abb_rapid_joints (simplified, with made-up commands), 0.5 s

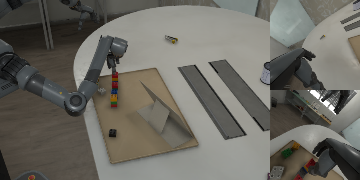R joints 22 62 -1 107 91 -85 -30, 545 -320 1161, -1 0 -100, 52 85 -1, 41, tips 17 18 123, 26 76 125, 6 76 125, -13 41 65. L joints 99 32 -62 73 -114 89 -120, 601 -83 1312, 0 0 -100, -100 0 0, 96, tips 17 13 122, 29 -106 123, 6 -107 125, -18 -107 121. Torso joints 799. Camera -498 -1458 2225, 57 54 -62, 68 -73 0
T_ROB_R: MoveAbsJ [21.7,62.3,-1.2,107.0,90.7,-85.3,-30.2], v10, fine, tool0;
T_ROB_R: g_MoveTo 41.4;
T_ROB_R: Set_thumb [16.6,17.8,123.4];
T_ROB_R: Set_index [26.1,75.6,125.0];
T_ROB_R: Set_middle [5.6,75.8,124.6];
T_ROB_R: Set_ring [-13.2,40.9,65.0];
T_ROB_L: MoveAbsJ [99.2,32.0,-61.7,73.1,-114.0,88.7,-120.3], v10, fine, tool0;
T_ROB_L: g_MoveTo 96.0;
T_ROB_L: Set_thumb [16.9,12.6,122.0];
T_ROB_L: Set_index [29.1,-106.0,123.5];
T_ROB_L: Set_middle [5.6,-106.9,124.6];
T_ROB_L: Set_ring [-18.0,-107.0,121.0];
Set_torso [799.2];

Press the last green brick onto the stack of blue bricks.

T_ROB_R: MoveAbsJ [28.2,60.4,-4.1,101.2,99.5,-96.0,-49.0], v60, fine, tool0;
T_ROB_R: g_MoveTo 40.9;
T_ROB_R: Set_thumb [16.5,18.2,123.4];
T_ROB_R: Set_index [26.0,75.4,125.0];
T_ROB_R: Set_ring [-13.2,40.1,66.3];
